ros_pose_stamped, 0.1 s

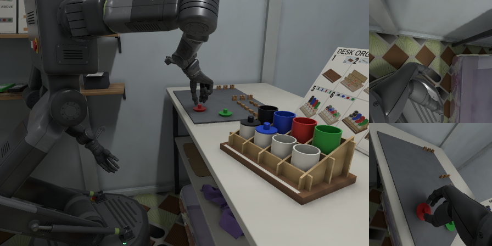R 455 -219 812, 3 1 -100, 98 21 3, 26, tips 15 27 125, 24 67 126, 6 67 126, -10 40 66, -22 39 60. L 218 192 410, 46 -74 -48, -18 -61 77, 96, tips 15 12 123, 21 -106 124, 4 -106 125, -13 -107 122, -28 -104 102. Base. Camera -211 -1010 1091, 56 75 -34, 80 -60 -1
right_pose: {position: {x: 0.4547, y: -0.2188, z: 0.8125}, orientation: {x: 0.629, y: 0.777, z: 0.012, w: 0.009}}
right_gripper: {position: 0.0256}
right_thumb: {thumb_x: 0.0145, thumb_y: 0.0267, thumb_z: 0.1247}
right_index: {index_x: 0.0239, index_y: 0.0673, index_z: 0.1256}
right_middle: {middle_x: 0.0063, middle_y: 0.0674, middle_z: 0.1256}
right_ring: {ring_x: -0.0096, ring_y: 0.0400, ring_z: 0.0660}
right_little: {little_x: -0.0216, little_y: 0.0391, little_z: 0.0597}
left_pose: {position: {x: 0.2184, y: 0.1924, z: 0.4098}, orientation: {x: 0.861, y: 0.024, z: 0.255, w: 0.439}}
left_gripper: {position: 0.0960}
left_thumb: {thumb_x: 0.0151, thumb_y: 0.0120, thumb_z: 0.1231}
left_index: {index_x: 0.0211, index_y: -0.1057, index_z: 0.1242}
left_middle: {middle_x: 0.0040, middle_y: -0.1062, middle_z: 0.1253}
left_ring: {ring_x: -0.0125, ring_y: -0.1069, ring_z: 0.1215}
left_little: {little_x: -0.0281, little_y: -0.1044, little_z: 0.1022}
base: {forward: 0.0000, left: 0.0000, turn_left: 0.000}

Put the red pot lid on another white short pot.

right_pose: {position: {x: 0.4551, y: -0.2189, z: 0.7990}, orientation: {x: 0.629, y: 0.777, z: 0.012, w: 0.009}}
right_gripper: {position: 0.0212}
right_thumb: {thumb_x: 0.0146, thumb_y: 0.0307, thumb_z: 0.1247}
right_index: {index_x: 0.0239, index_y: 0.0633, index_z: 0.1256}
right_middle: {middle_x: 0.0063, middle_y: 0.0644, middle_z: 0.1256}
right_ring: {ring_x: -0.0096, ring_y: 0.0400, ring_z: 0.0661}
right_little: {little_x: -0.0216, little_y: 0.0390, little_z: 0.0597}
left_pose: {position: {x: 0.2185, y: 0.1925, z: 0.4097}, orientation: {x: 0.861, y: 0.024, z: 0.255, w: 0.440}}
left_thumb: {thumb_x: 0.0150, thumb_y: 0.0119, thumb_z: 0.1231}
left_index: {index_x: 0.0211, index_y: -0.1056, index_z: 0.1243}
base: {forward: 0.0001, left: -0.0002, turn_left: 0.000}
